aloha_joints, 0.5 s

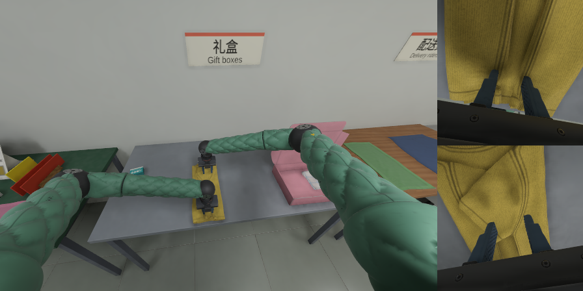R joints 78 19 -108 82 81 -67 63, 813 15 66, 0 0 -100, 6 -100 0, 42. L joints 65 31 -104 112 58 -74 91, 564 20 17, 0 0 -100, 6 -100 0, 36. Torso joints 847. Base. Camera 152 -6 818, 78 -6 -63, -8 -100 0
[1.129, 0.548, -1.815, 1.950, 1.012, -1.298, 1.591, 0.33, 1.370, 0.336, -1.885, 1.423, 1.411, -1.167, 1.091, 0.38, 0.847, 0.000, 0.000, 0.000]

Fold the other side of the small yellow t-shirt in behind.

[1.115, 0.552, -1.821, 1.980, 0.988, -1.309, 1.621, 0.33, 1.371, 0.337, -1.885, 1.425, 1.411, -1.168, 1.092, 0.38, 0.847, 0.000, 0.000, 0.000]
